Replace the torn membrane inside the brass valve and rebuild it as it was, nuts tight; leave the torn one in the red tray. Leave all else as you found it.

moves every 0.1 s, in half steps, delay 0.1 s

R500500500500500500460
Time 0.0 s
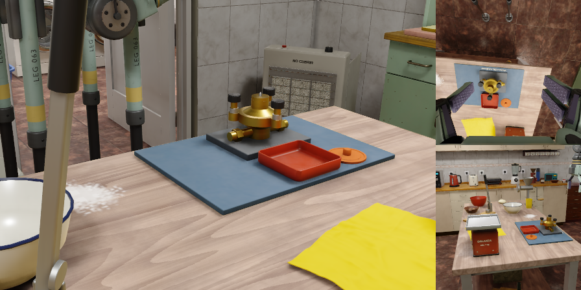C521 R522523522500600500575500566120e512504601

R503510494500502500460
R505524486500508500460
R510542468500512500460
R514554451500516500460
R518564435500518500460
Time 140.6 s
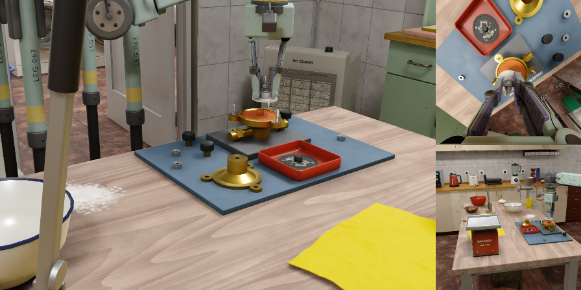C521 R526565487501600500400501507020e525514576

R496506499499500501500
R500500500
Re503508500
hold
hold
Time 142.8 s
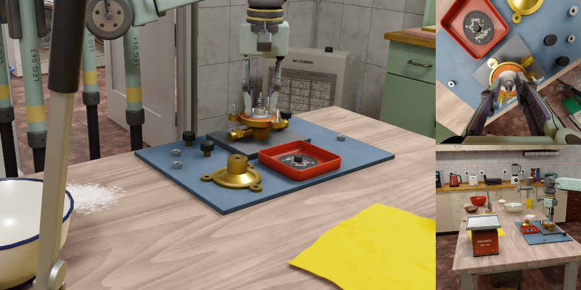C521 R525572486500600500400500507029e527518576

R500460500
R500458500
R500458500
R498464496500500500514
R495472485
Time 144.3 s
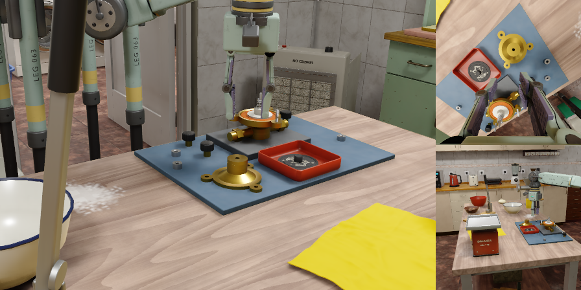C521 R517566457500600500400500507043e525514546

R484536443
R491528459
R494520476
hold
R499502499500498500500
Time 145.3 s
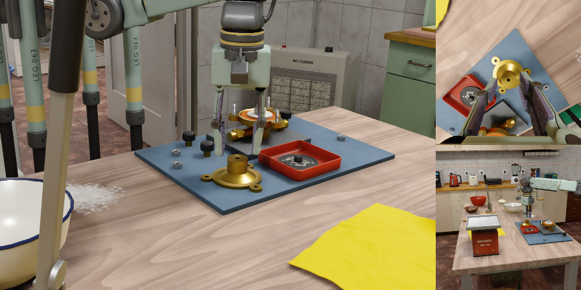C521 R514575443500600500400500507043e523519533

R500524500
R499522501
R500516500
R500510500500500500481
hold
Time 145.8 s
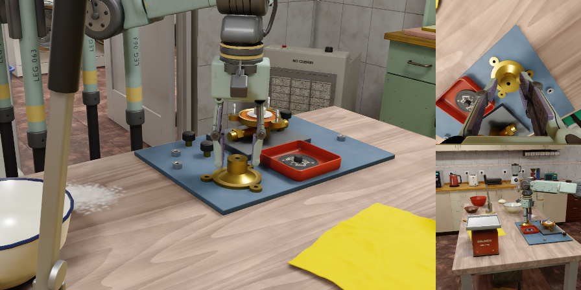C521 R514580444500600500400500507043e524521533

R500502500
hold
hold
R500500500
R500494500
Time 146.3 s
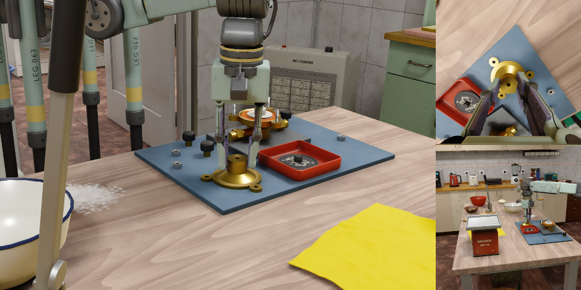C521 R514581444500600500400500507031e524521533

R500486500500500500492
R500472500
R500462500
R500450500
R500446500
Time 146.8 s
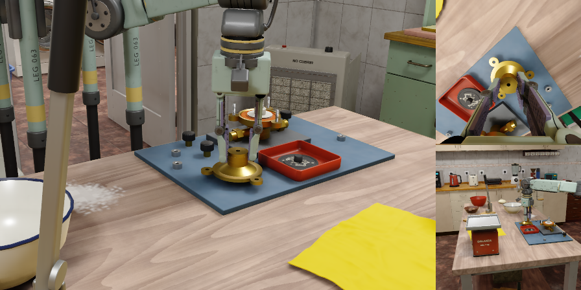C521 R514576444500600500400500507031e523519533

R502442507
R504444517
R510444536
R516448560
R523452580
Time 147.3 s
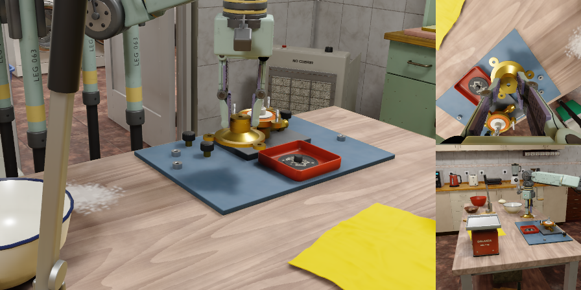C521 R515563447500600500400500507031e522513537

R525456589
R525466595
R526478596
R526488593
R524496586
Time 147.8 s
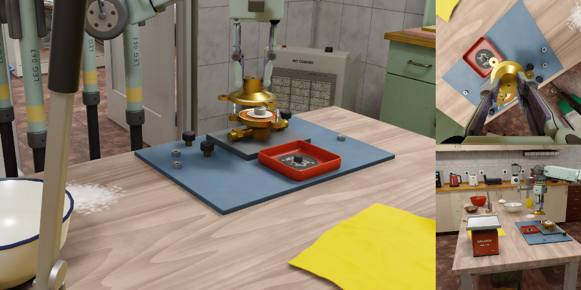C521 R521554469500600500400500507031e524508559

R518500570
R514504550
R507502528
hold
hold
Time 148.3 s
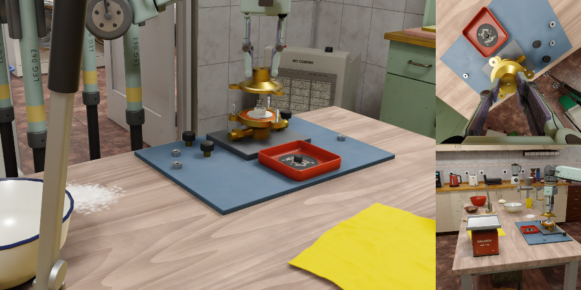C521 R525554485500600500400500507031e524510574

hold
R500506500
R500516500
R500524500
R500526500
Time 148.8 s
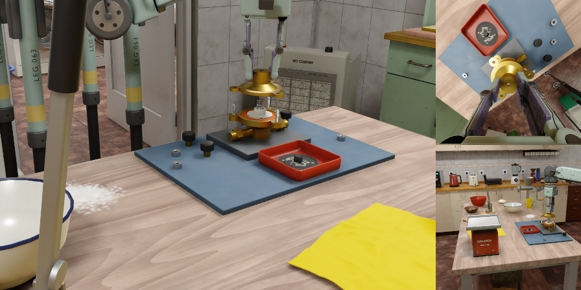C521 R525556486500600500400500507031e524510575

R500528500
R500530500
R500530500
R500528500
R499518501
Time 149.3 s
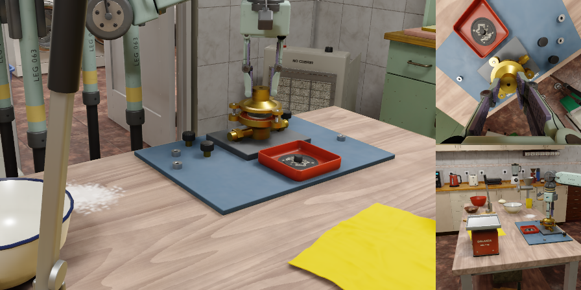C521 R525564486500600500400500507031e525514575

R499510501
hold
hold
R500502500500500500510
R500502500500500500508
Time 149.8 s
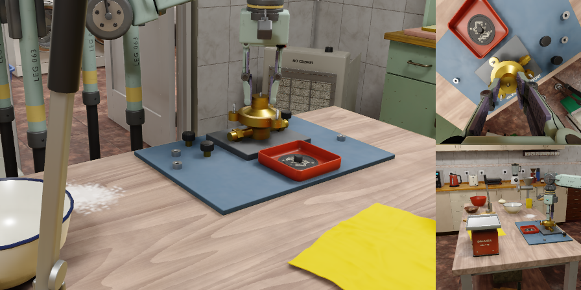C521 R525567486500600500400500507031e526515576

hold
hold
R500498500
R500488500
R500476500
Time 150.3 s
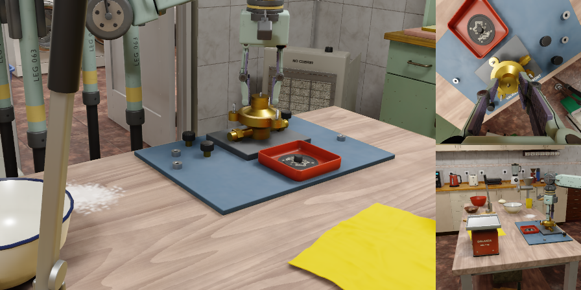C521 R525567486500600500400500507039e526516576

R500466500
R503464500500500500486
R511470502500506500500
R524476503500514500500
R547486505500520500500
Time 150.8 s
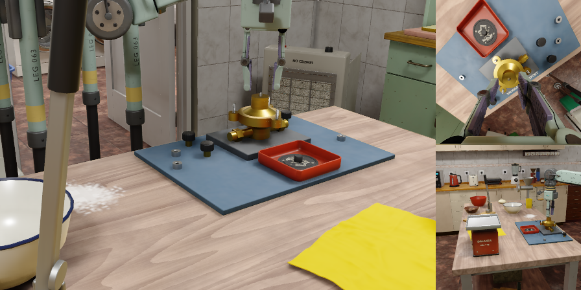C521 R525560486500600500400500507038e525512575

R567496506500522500500
R583510510500524500500
R587520511500526500500
R591534509499526499500
R588546509500526497500
